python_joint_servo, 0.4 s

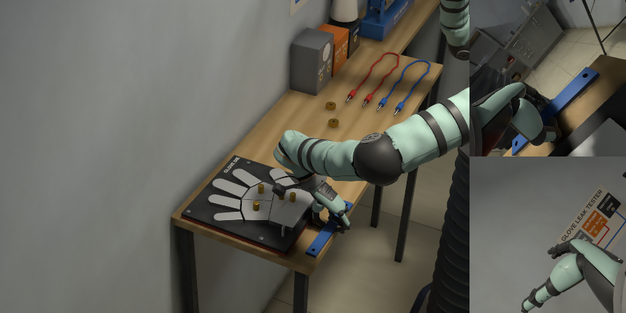R joints 44 15 -13 138 26 -91 148, 480 -73 481, 59 79 17, 81 -59 -5, 81, tips 13 -10 103, 18 89 104, 3 89 105. L joints 53 61 -74 84 136 -115 -111, 364 349 -1, -1 -1 -100, 100 0 -1, 11, tips 14 -23 90, 14 -55 92, 6 -37 54. Torso joints 280. Base. Camera -44 1471 1096, 40 -69 -60, -87 -49 -2
right.servo_j([0.771, 0.255, -0.235, 2.411, 0.458, -1.594, 2.592])
right.gripper.move(0.081)
right.move_thumb(0.013, -0.010, 0.103)
right.move_index(0.018, 0.089, 0.104)
right.move_middle(0.003, 0.089, 0.105)
left.servo_j([0.929, 1.069, -1.292, 1.463, 2.368, -2.013, -1.933])
left.gripper.move(0.011)
left.move_thumb(0.014, -0.023, 0.090)
left.move_index(0.014, -0.055, 0.092)
left.move_middle(0.006, -0.037, 0.054)
torso.move(0.280)
base.move(0.000, 0.000, 0.000)

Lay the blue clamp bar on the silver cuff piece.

right.servo_j([0.771, 0.255, -0.235, 2.412, 0.458, -1.594, 2.592])
left.servo_j([0.936, 1.077, -1.293, 1.473, 2.378, -2.018, -1.925])
left.gripper.move(0.000)
left.move_thumb(0.015, -0.026, 0.089)
left.move_index(0.015, -0.050, 0.090)
left.move_middle(0.006, -0.038, 0.054)
